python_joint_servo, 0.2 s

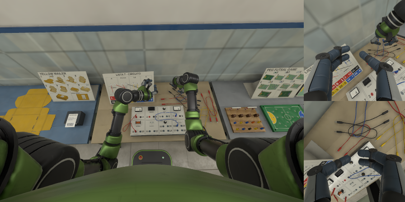R joints 1 11 94 25 -75 121, 607 -201 234, 15 -15 -98, -58 -81 3, 15, tips 0 -16 130, 12 15 131, -12 16 131. L joints -16 -6 125 44 -79 44, 536 -2 400, 84 -37 -40, -51 -79 -34, 22, tips 0 21 145, 12 -19 146, -12 -19 147. Torso joints 816. Base. Head 0 62. Camera 96 0 1004, 47 0 -88, 0 -100 0
right.servo_j([0.011, 0.201, 1.642, 0.444, -1.308, 2.104])
right.gripper.move(0.015)
right.move_thumb(0.000, -0.016, 0.130)
right.move_index(0.012, 0.015, 0.131)
right.move_middle(-0.012, 0.016, 0.131)
left.servo_j([-0.272, -0.108, 2.181, 0.762, -1.374, 0.773])
left.gripper.move(0.022)
left.move_thumb(0.000, 0.021, 0.145)
left.move_index(0.012, -0.019, 0.146)
left.move_middle(-0.012, -0.019, 0.147)
torso.move(0.816)
base.move(0.000, 0.000, 0.000)
head.move(0.000, 1.082)

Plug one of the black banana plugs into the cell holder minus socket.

right.servo_j([0.057, 0.330, 1.473, 0.493, -1.302, 2.309])
right.move_thumb(0.000, -0.017, 0.130)
left.servo_j([-0.272, -0.109, 2.182, 0.762, -1.374, 0.773])
left.gripper.move(0.023)
left.move_thumb(0.000, 0.021, 0.146)
left.move_middle(-0.012, -0.019, 0.146)
